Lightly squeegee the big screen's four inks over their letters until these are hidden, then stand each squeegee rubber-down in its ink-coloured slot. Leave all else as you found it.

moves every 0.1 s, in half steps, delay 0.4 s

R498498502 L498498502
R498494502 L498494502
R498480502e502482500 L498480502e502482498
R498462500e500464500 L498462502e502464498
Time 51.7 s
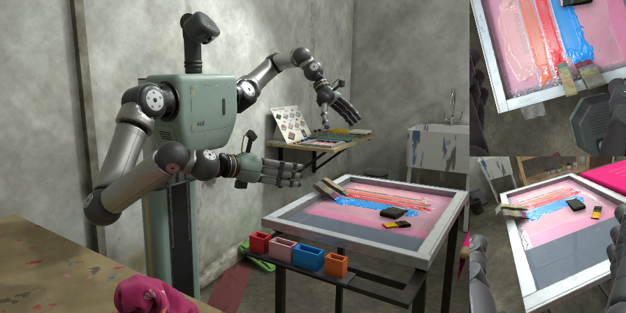C511 R526557499583517554553508416126t500425645i523574647m500574647r477574647e407580488 L595538598536581454416507446126t500576645i523426647m500426647r477426647e543480702

R498450500e502454498 L498450502e500452498
R496448501e503454494 L496446501e500452498
R498450502e503456496 L498450500e500454498
R498458500e502460498 L498458500e502458498
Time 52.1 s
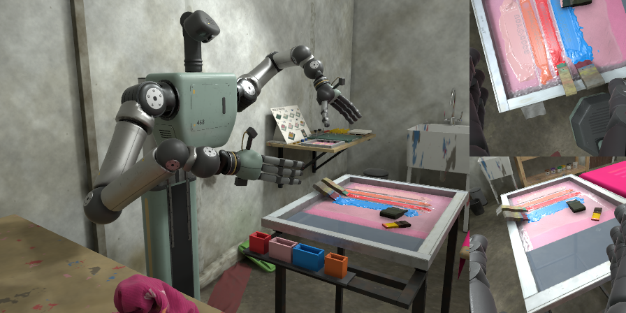C511 R526554499583517554553508416126t500425645i523574647m500574647r477574647e407578488 L595535598536581454416507446126t500576645i523426647m500426647r477426647e543479702

R498464500e500462502 L498464502e504464499
R498472500e497464506 L498474502e506468501
hold
hold
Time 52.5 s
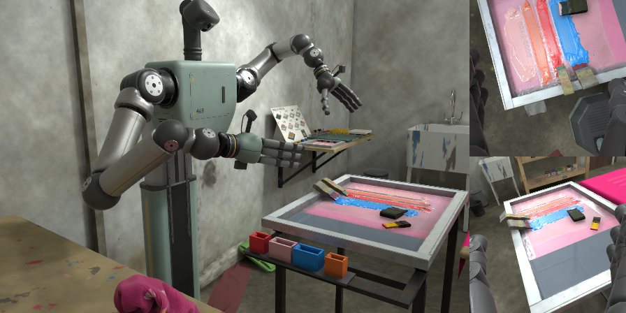C511 R526544499583517554553508416126t500425645i523574647m500574647r477574647e408568487 L595524598536581454416507446126t500576645i523426647m500426647r477426647e542468701

R498500502
hold
hold
B500500499
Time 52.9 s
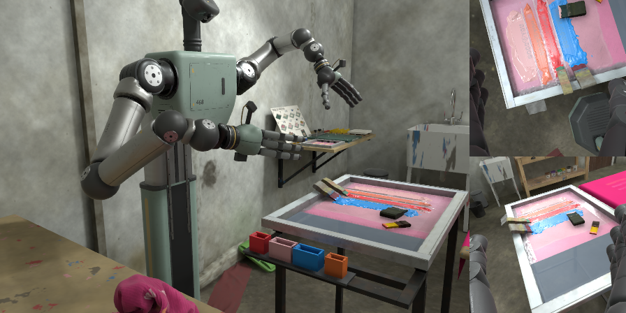C511 R526539499583517554553508416126t500425645i523574647m500574647r477574647e407562488 L595520599536581454416507446126t500576645i523426647m500426647r477426647e543462702

B499499493
B499497484
B498496473
L494496497 B497495465
B496493456
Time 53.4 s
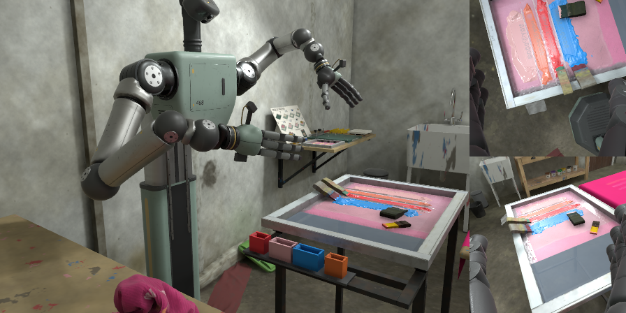C511 R526540499583517553553508416126t500425645i523574647m500574647r477574647e407562488 L595520598536581454416507446126t500576645i523426647m500426647r477426647e543462702

B495492448
B494491441
B493491434
B493490429
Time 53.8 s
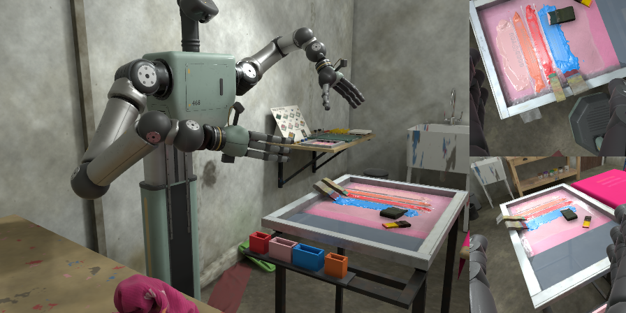C511 R517540493586517547547508412126t500425645i523574647m500574647r477574647e397562491 L593520587533581452412507452126t500576645i523426647m500426647r477426647e548462694

B493489425
B493488422
B492488420
B492488419
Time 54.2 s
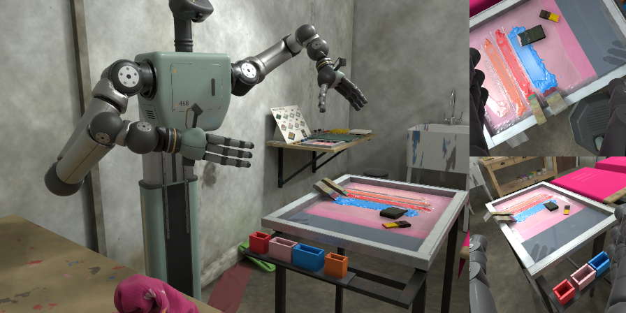C511 R493540482593517532531508405126t500425645i523574647m500574647r477574647e375562500 L584520561524581447405507468126t500576645i523426647m500426647r477426647e559462674

B492488418
B493489421
B493489423
B493490428
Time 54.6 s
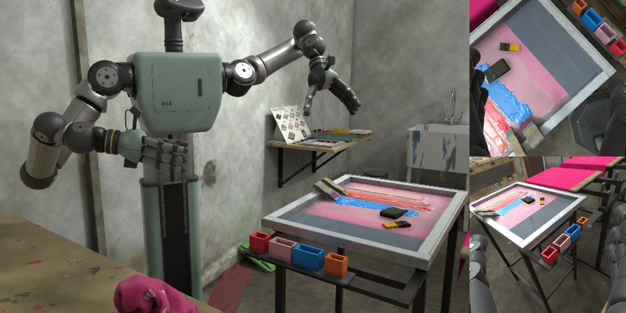C511 R464540474598517512511508401126t500425645i523574647m500574647r477574647e349562519 L569520534513581443401507488126t500576645i523426647m500426647r477426647e568462645

B494490434
B494491439
B495492447
B496493454
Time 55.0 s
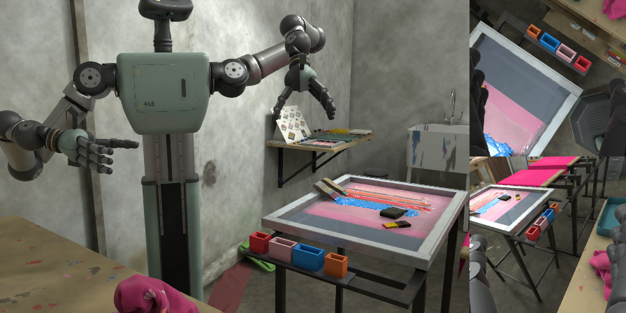C511 R423540474597517485484508402126t500425645i523574647m500574647r477574647e326562544 L540520502497581442401507515126t500576645i523426647m500426647r477426647e570462614

B497494462
B497496472
B498497481
B499499491
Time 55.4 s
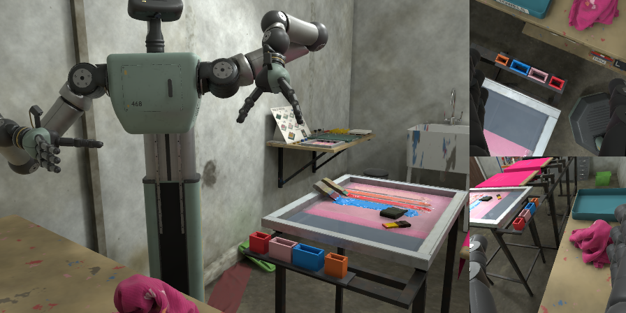C511 R398540479594517469468508406126t500425645i523574647m500574647r477574647e314562567 L518520488487581443405507531126t500576645i523426647m500426647r477426647e566462591

hold
hold
hold
hold
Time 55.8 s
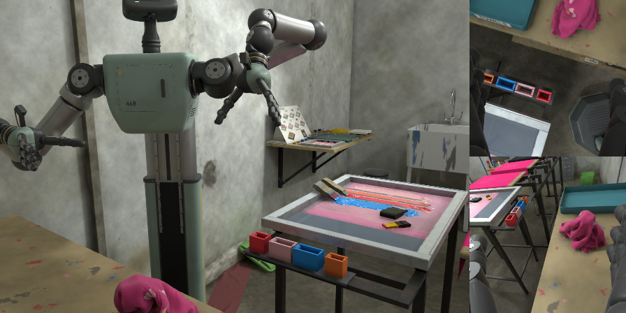C511 R383540484590517459457508410126t500425645i523574647m500574647r477574647e309562578 L503520480481581445409507541126t500576645i523426647m500426647r477426647e562462579

hold
Li500499500r500499500
Li500494497r500494497
Li500484492r500484492
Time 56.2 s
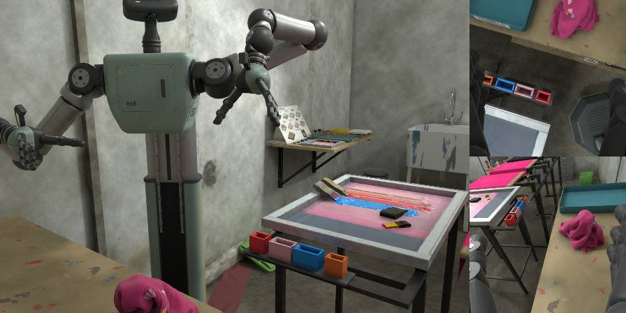C511 R383540484589517459457508410126t500425645i523574647m500574647r477574647e309562579 L503520480481581445409507542126t500576645i523426647m500426647r477426647e562462579

Li500480488r500480488
Li500482489r500482489
Li500487491r500487491
Li500492494r500492494
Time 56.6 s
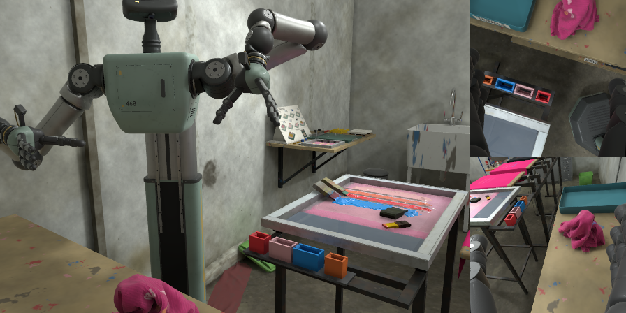C511 R383540485590517459457508410126t500425645i523574647m500574647r477574647e309562579 L503520480481581445409507542126t500576645i523424646m500426647r477424646e562462579

Li500494495r500494495
hold
L506502503502498500500t500497500m500503500
L522508503506490503500t500494500m500506500
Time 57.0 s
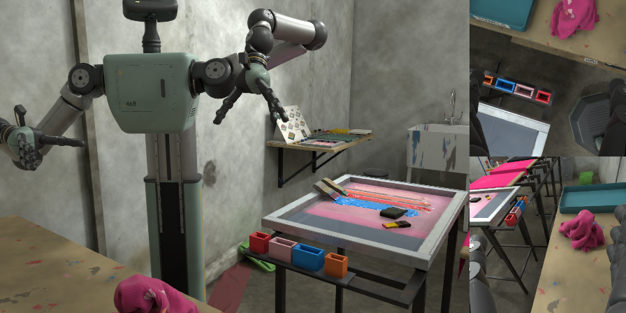C511 R383540485590517459457508410126t500425645i523574647m500574647r477574647e309562579 L503520480481581445409507542126t500576645i523404634m500426647r477404634e562462579

L542518504511478506500t500491500m500509500
L566530505517464508500t500490500m500510500
L582540507519456509500t500490500m500510500
L587544510517452506500t500492500m500511500
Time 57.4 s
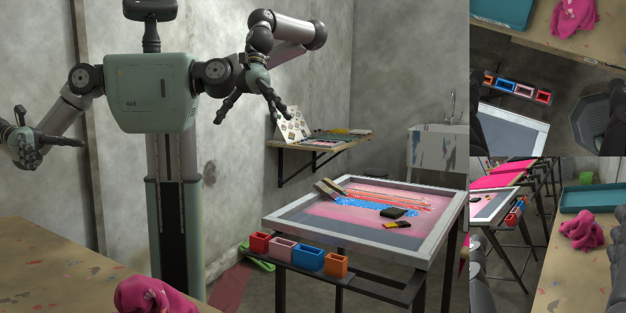C511 R383540485590517459457508410126t500425645i523574647m500574647r477574647e309562579 L503521480481581445409507541126t500575645i523398630m500427647r477398630e562462579

L591546512516448504500t500493500m500511500
L589546516512446502500t500494500m500511500
L586546518510444501500t500494499m500511500
L586548520506442501500t500493499m500511500
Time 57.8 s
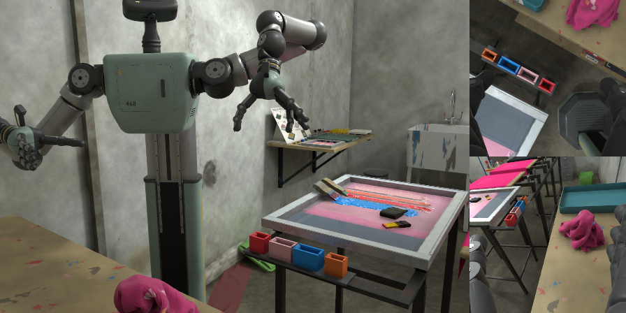C511 R383540485590517459457508410126t500425645i523574647m500574647r477574647e309562579 L516527480488586451402498519108t500564645i523398629m500439647r477398629e562462580

L586548520504440499500t500492499m500511500
L582548523504440499500t500492500m500505500
L581550525504438499500t500491500m500504500
L579550527502440498500t500491500
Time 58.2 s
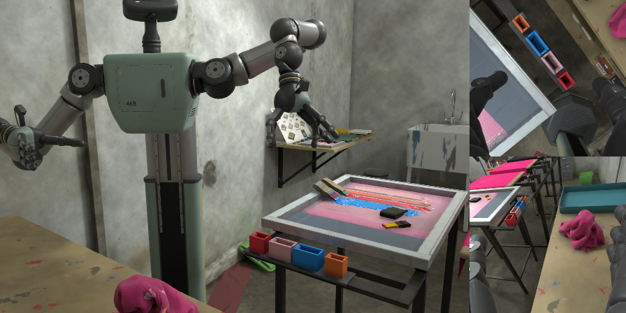C511 R383540485590517459457508410126t500425645i523574647m500574647r477574647e309562579 L536538483504591458402494479088t500557646i523398629m500451647r477398629e562462581

L577550528502440498500t500491500
L575548530504438501500t500498500i500501501m500509499r500501501
L573548530506438501500i500499500m500501500r500499500
L570548534508438499500t500498500e504520454
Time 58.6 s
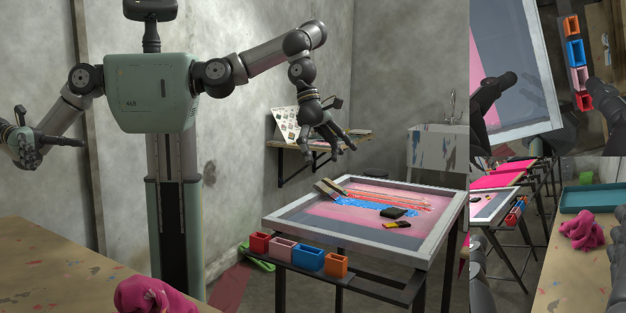C511 R383540485590517459457508410126t500425645i523574647m500574647r477574647e309562579 L555549488521592467422495437071t500549645i523398629m500460647r477398629e562462579

L568548535510440497500t500497500e495502445
L566548537511440495500e489496434
L562546536511442493500e491510434
L560544536511444491500e493522434
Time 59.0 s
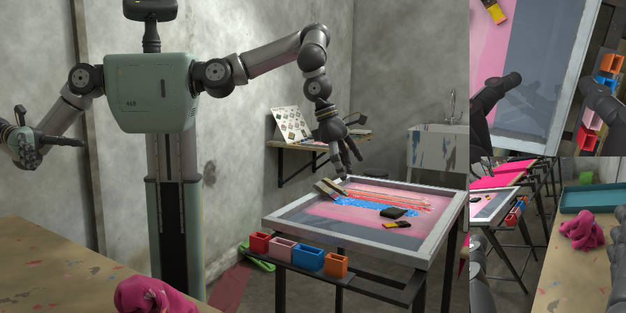C511 R383539485589517459457508410126t500425645i523574647m500574647r477574647e309562579 L572560494532593483458497409060t500543645i523398629m500465646r477398629e564466573

L557546540512446489500t500499500i500498498r500498498e498538441
L551544541510450487500e500546452
L547540541508454485500e500550458
L547540543507454481500e494544453
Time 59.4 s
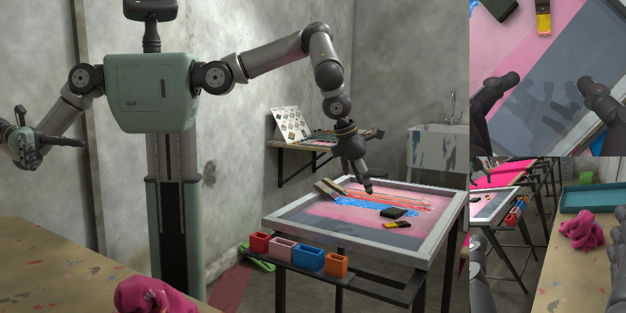C511 R383540484589517459457508410126t500425645i523574647m500574647r477574647e309562579 L587571502537593506502506400060t500541645i523399630m500463647r477399630e562467561

L547542545505454476500e482528439
L545540544505458474500e473518432
L535534537503466478500e474518440
L522524529500476484500e485518464
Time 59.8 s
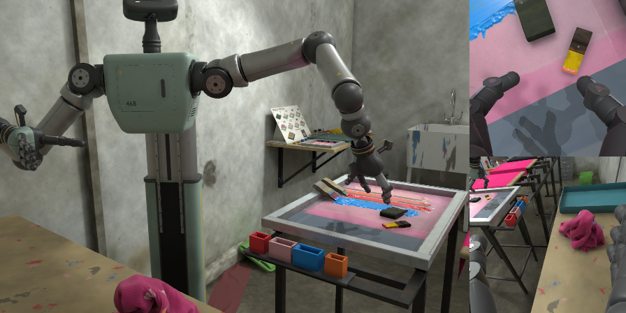C511 R383540484589517459457508410126t500425645i523574647m500574647r477574647e309562579 L599581510538588528540511409060t500540645i523399631m500463647r477399631e562476550

L510510517499490492500
hold
hold
hold
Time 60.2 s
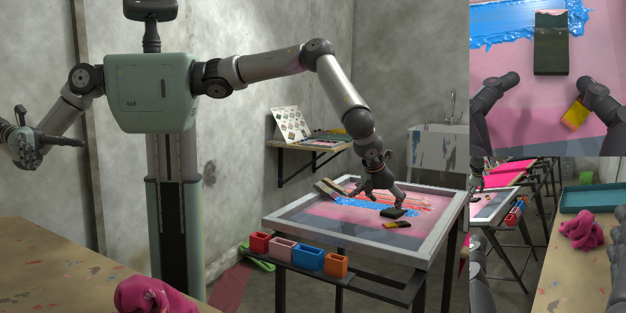C511 R383540484589517459457508410126t500425645i523574647m500574647r477574647e309562579 L609590519541580543568505427060t500540645i523399631m500463647r477399631e558481537

hold
hold
L497494504
hold
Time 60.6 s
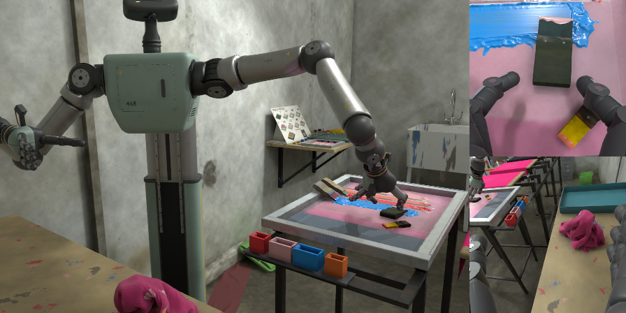C511 R383539485589517459457508410126t500425645i523574647m500574647r477574647e309562579 L610591521541579545571502430060t500540645i523399631m500463647r477399631e558483536

hold
hold
L500512500
L504526499500498498500
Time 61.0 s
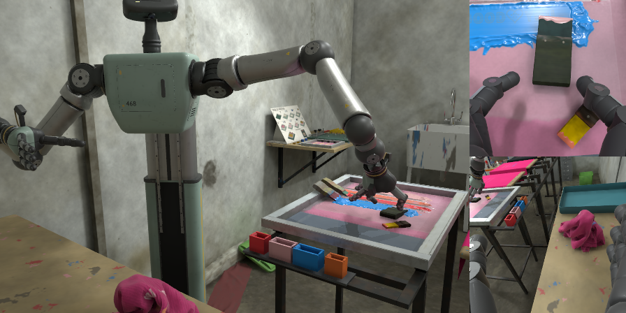C511 R383540484590517459457508410126t500425645i523574647m500574647r477574647e309562579 L610591521541579545571503430060t500540645i523399631m500463647r477399631e558483536

L506528501
L505524505
L505522509
L505520511
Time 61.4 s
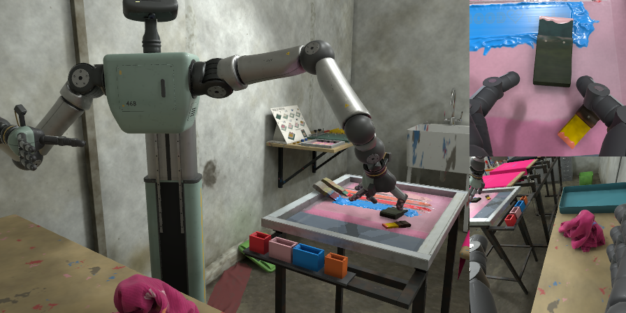C511 R383539485590517459457508410126t500425645i523574647m500574647r477574647e309562579 L610591521541579545571503430060t500540645i523399631m500463647r477399631e557483536

L503510506
hold
Lt500497500i500498498m500504500r500498498
Lt500493500m500507500
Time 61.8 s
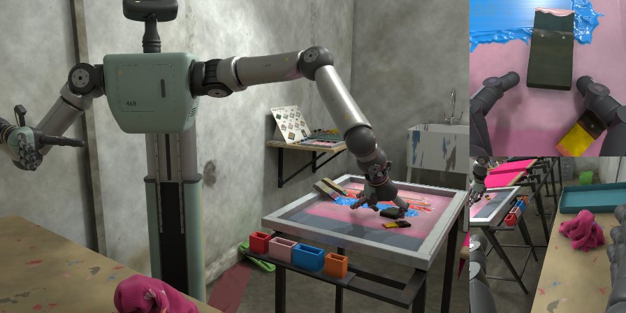C511 R383540484589517459457508410126t500425645i523574647m500574647r477574647e309562579 L612598521542579546572502431060t500540645i523399631m500463647r477399631e556488532

Lt500490500m500510500
Lt500490500i500498498m500505500r500498498
L497502506t500495500m500505500
Lt500499499m500502499
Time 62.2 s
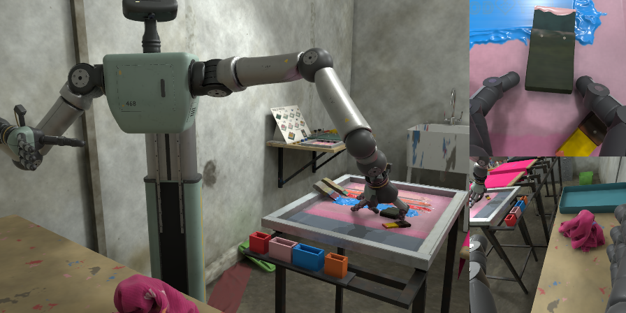C511 R383540485590517459457508410126t500425645i523574647m500574647r477574647e309562579 L612600522542579545572502431059t500540645i523399631m500463647r477399631e556488532

Lt500490497i500499499m500517495r500499499
Lt500480494i500502502m500530489r500502502
Lt500472491i500505504m500537484r500505504
Li500507505r500507505
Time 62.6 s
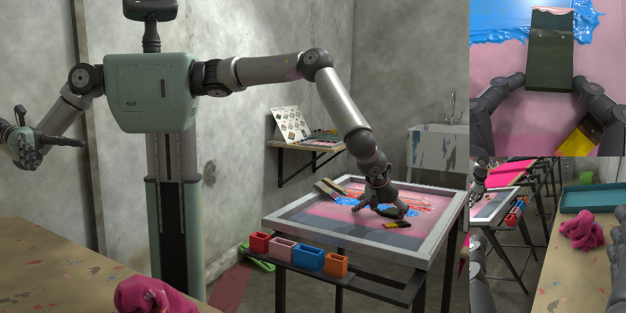C511 R383540484590517459457508410126t500425645i523574647m500574647r477574647e309562579 L612600521542579545572501430047t500534645i523400631m500470647r477400631e556488532

Li500507505r500507505
Li500507505r500507505
Li500507504r500507504
Li500507504r500507504
